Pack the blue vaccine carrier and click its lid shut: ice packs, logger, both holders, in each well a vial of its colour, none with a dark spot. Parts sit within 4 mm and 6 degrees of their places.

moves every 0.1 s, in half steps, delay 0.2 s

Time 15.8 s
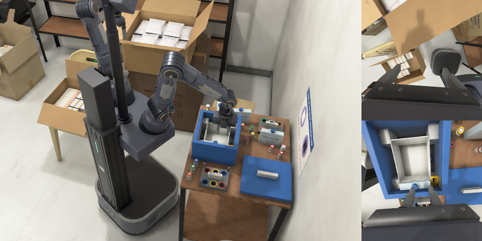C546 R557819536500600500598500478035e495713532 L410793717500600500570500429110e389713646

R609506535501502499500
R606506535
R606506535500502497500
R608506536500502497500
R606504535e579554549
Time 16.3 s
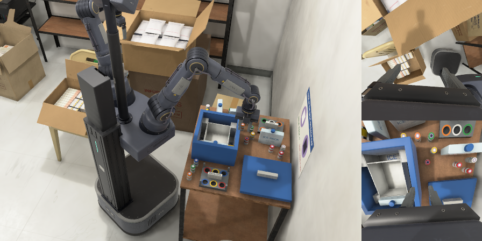C546 R588820547499600500597501477035e520718548 L410793718500600500570500429110e389713646

R605504533499502499500
R609504535499504499500
R599508533
R590512529
R567524522
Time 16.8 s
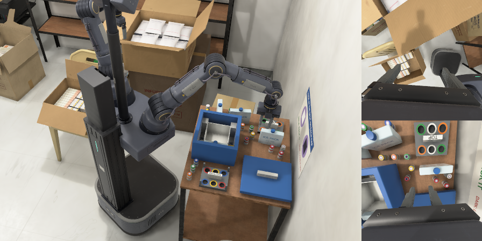C546 R616822556499600499597501474035e541733560 L410793718500600500570500429110e389713646

R541534511
R518532505
R506522500
hold
hold
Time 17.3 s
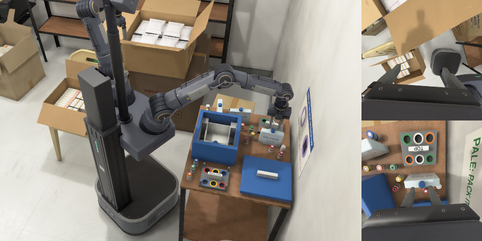C546 R629830560499600499597501474035e553749563 L410793718500600500570500429110e389713645

hold
hold
R497518497501502499500
R499536496
R497544497
R499538499
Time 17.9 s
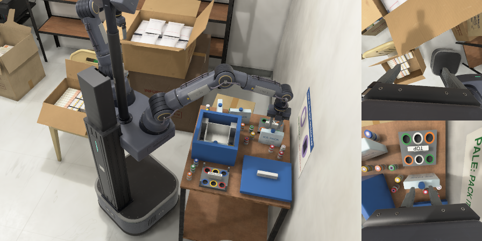C546 R629831560500600500596500473035e554750563 L410793718500600500570500429110e389713645

R499522499
hold
hold
R497496500501500499476
hold
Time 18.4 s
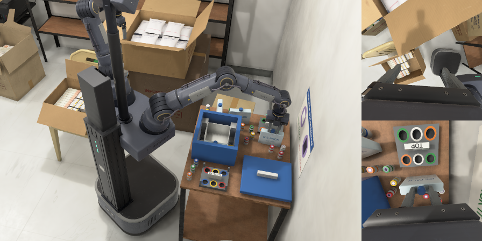C546 R629840560500600500596500473035e555753563 L410793718500600500570500429110e389713645

hold
hold
hold
hold
hold
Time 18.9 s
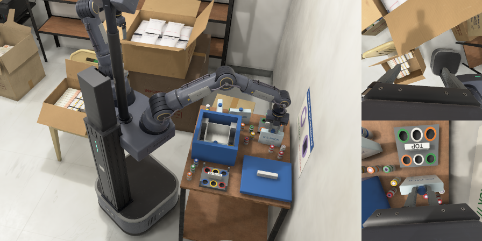C546 R629839560500600501596500473021e555752563 L410793718500600500570500429110e389713645

hold
R499476499
R499450499
R497418500500502500500
R489404500500508500500
R475404496500518500500
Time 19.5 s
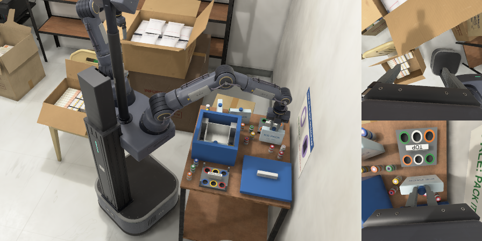C546 R629833560500600501596500473021e554750563 L411793718500600500570500429110e389713645

R458420493500530500500
R451434491500536500500
R449444493500538500500e453446505
R449450493500538500500
R448450491500540500500
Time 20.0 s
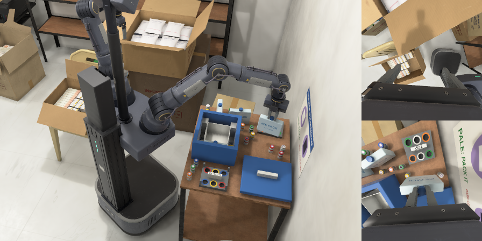C546 R620813558501600500588500452021e545737562 L410793717500600500570500429110e389713645

R449452490500538500500
R448452491500538500500
R448456491500538500500
R449462493500538500500
R449466493501538501500
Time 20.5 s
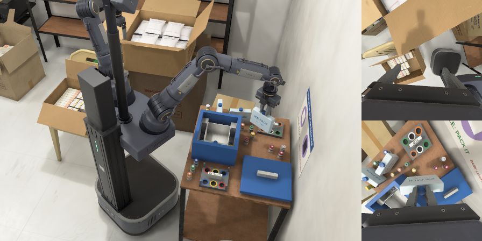C546 R608801556501600500566499425021e532725561 L410793718500600500570500429110e389712645

R449470493501538501500
R448474491500538500500
R448476491500538500500
R448478491500538500500
R449478493501538501500
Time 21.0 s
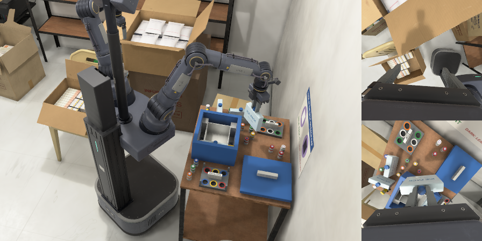C546 R596794555501600499540499408021e519717556 L410793718500600500570500429110e389712646

R449478493501538501500
R449476493500538500500
R448478491500538500500
R451480491500536500500
R456490491501534501500
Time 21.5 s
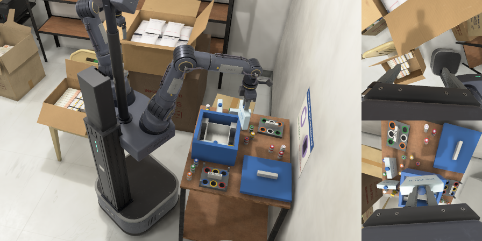C546 R582789553501600499503499400021e507713545 L410793718500600500570500429110e389712646

R463504493501528501500
R473532495500520500500
R485560498500510500500
R494580500
R499584499
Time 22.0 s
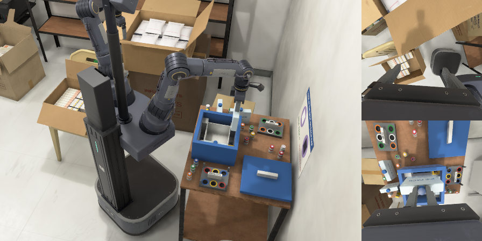C546 R573792551501600499478499402021e499714532 L410793717500600500570500429110e389712646

R499574499
R497560497
R499536499
R499520499
R499508499
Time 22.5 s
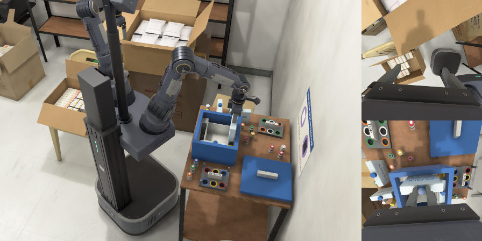C546 R572811551500600499478499402021e505713541 L410793718500600500570500429110e389712646

R499502499
hold
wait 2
R500498497
R502502496
R502506496500502497500
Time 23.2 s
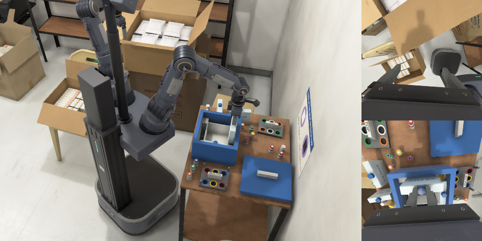C546 R573813551500600499478499402021e507713544 L410793718500600500570500429110e389712646

R501506499
R500506497
R500508497e508500517
R499508499e508500517
R499506501e507502513
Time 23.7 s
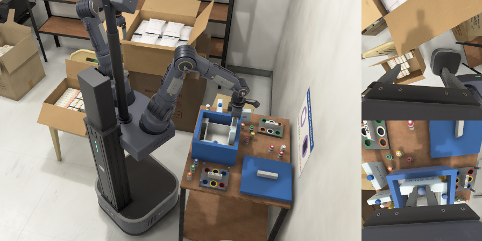C546 R573815551501600499477500403021e508713545 L410793718500600500570500429110e389712646

R499504499e504502504
Re503502500
hold
hold
R497520497
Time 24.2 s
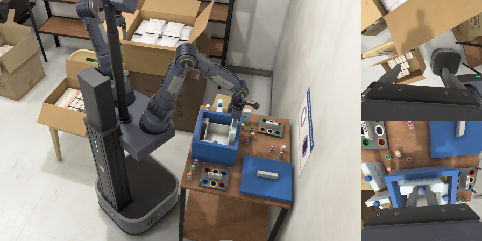C546 R573817551501600499477500403021e509713548 L410793718500600500570500429110e389712646

R497542497501498501500
R496558498
R499558499
R499552499
R499542499500500500510
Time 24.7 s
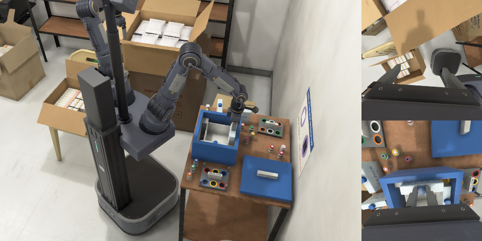C546 R573825551500600500478500402021e514715552 L410793718500600500570500429110e389712646

R499520499500500500507
hold
hold
hold
hold
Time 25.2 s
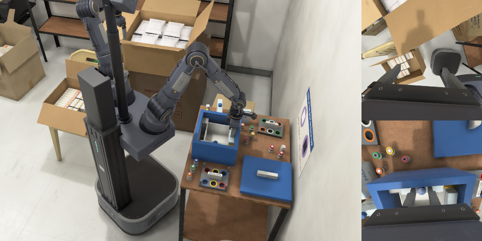C546 R573834551500600500478500402031e520718557 L410793718500600500570500429110e389712646

R497500500
hold
hold
hold
R499478499
R499456501
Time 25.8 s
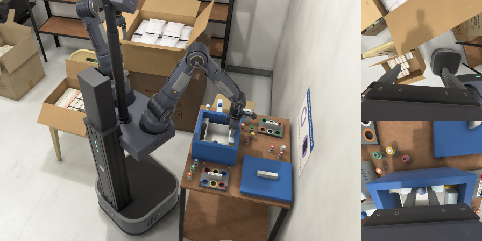C546 R573834551500600500478500402028e520718557 L410793718500600500570500429110e389712646

R495442513
R493444531500498500507
R489464559500496500500
R483482584500496500500
R479494601499494501500
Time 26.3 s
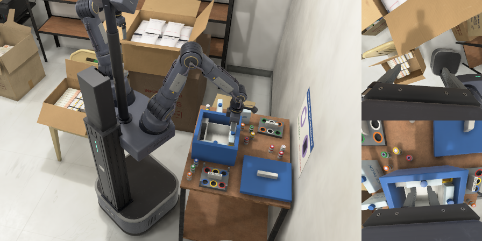C546 R572824554500600500479500402028e513714552 L410793718500600500570500429110e389712646

R478498605500494500500
R478500608500494500500
R479500607501494501500
R479500607501494501500
R479502607501494499500
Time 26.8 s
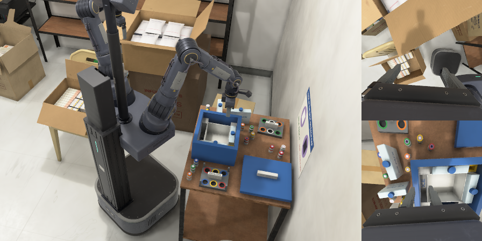C546 R569822576501600499483499401035e511713559 L410793718500600500570500429110e389712646

R481506597501494499500
R484510583501494501500
R488524555501496501500
R493536531
R497534508
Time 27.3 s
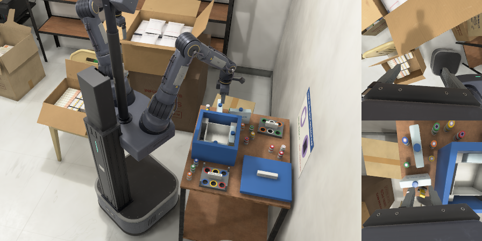C546 R563823605500600499489499401035e511715573 L410793718500600500570500429110e389712646

R499524501
hold
R500502497
hold
hold
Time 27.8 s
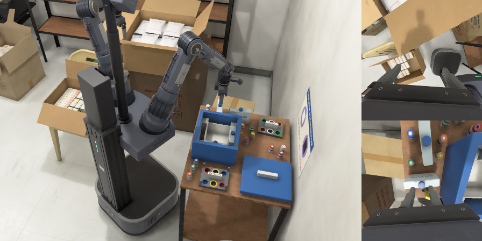C546 R563830609500600500489500401035e514718579 L410793718500600500570500429110e389712645

hold
hold
hold
R500500497
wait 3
R499518499
R499536499
R499544499500498500500
R499534499
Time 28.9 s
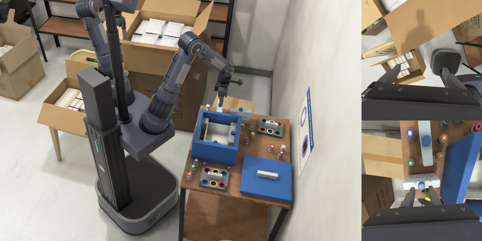C546 R563833609500600500489500401035e515718580 L410793718500600500570500429110e389712646

R497520497
hold
R499500499
R500498500500500500476
hold
hold
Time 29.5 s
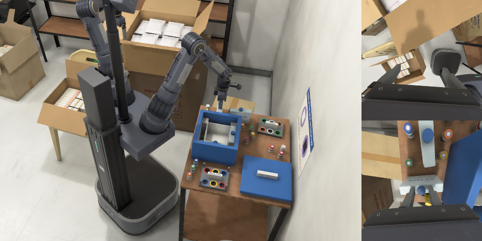C546 R562839609500600500490500400035e518721583 L410793718500600500570500429110e389712645

hold
hold
hold
hold
hold
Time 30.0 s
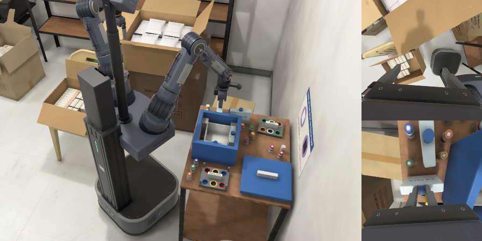C546 R563839609500600500490500400021e518721584 L410793718500600500570500429110e389712646

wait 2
R497474497e483490494
R497448497
R497418497501500499500
R499396496
R497384494
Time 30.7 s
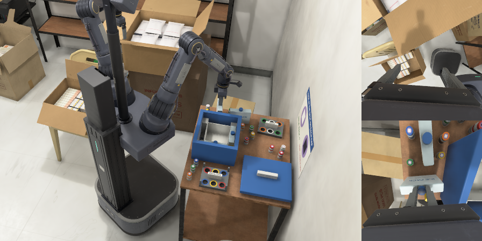C546 R562832609500600500490499400021e515719582 L410793718500600500570500429110e389713645

R497382491
R496392490
R492398486500502500500
R479426460500504500500
R466448434500504500500
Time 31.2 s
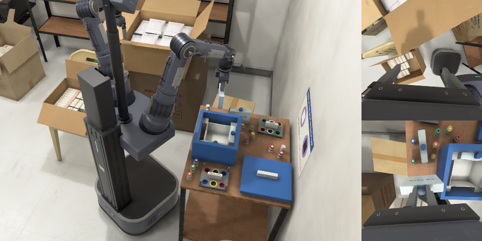C546 R561804607500600500490500400021e505712566 L410793718500600500570500429110e389712646

R454466412500504500500
R447470402501506501500
R444474396501506501500
R446476398500506500500
R446474398500508500500e491580353
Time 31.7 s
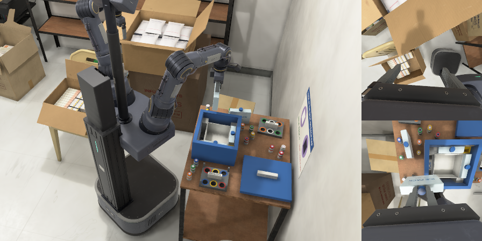C546 R551793588500600500485500401021e501713535 L410793718500600500570500429110e389712646

R445474400500508500500e479582375
R452478413499506501500e471570407
R459490426499504501500e467558430
R472520452e475540455
R484552474500502500500e484524474
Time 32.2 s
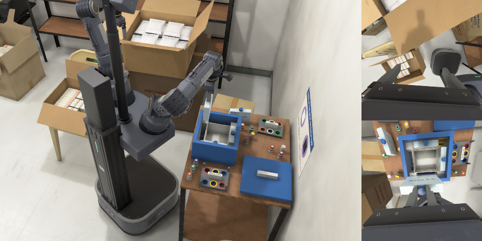C546 R539787566501600500480500402021e498733499 L410793717500600500570500429110e389712646

R495578491e493510490
R499590499e499500499
R499584501e504496504
R497566500
R497542500
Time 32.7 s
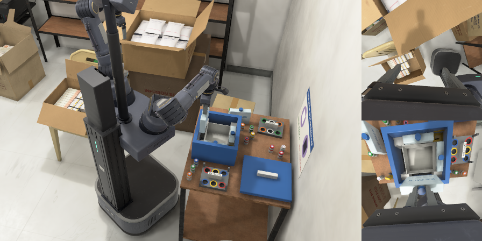C546 R536802559500600500478500402021e494739493 L410793717500600500570500429110e389712646

R499522499
R500510500
hold
R500498500
hold
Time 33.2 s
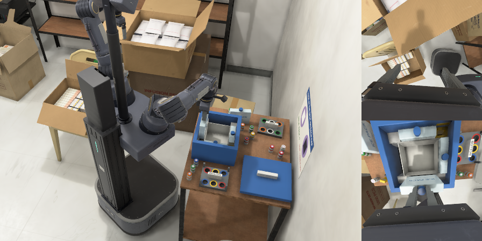C546 R536814559500600500478500402021e495737494 L410793717500600500570500429110e389712646

hold
R497500500
R496502501
R497504503500500503500
R499506501
R499508501
R499508499
R499506499
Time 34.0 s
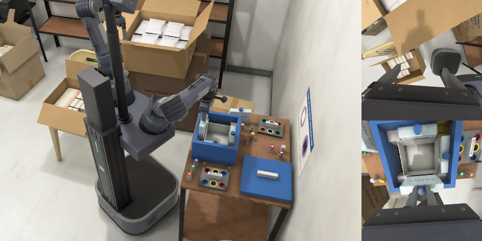C546 R535815559499600500478500402021e496736495 L410793717500600500570500429110e389712646

R500506500
R499506501
hold
hold
hold
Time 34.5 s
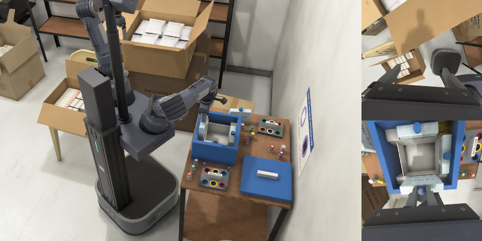C546 R535817559499600500478500402021e496736496 L410793717500600500570500429110e389712646

R499518499e507500502
R499542499e515494510
R500558500499498499500e522484521
R500560500e526478531
R500552500e526478531
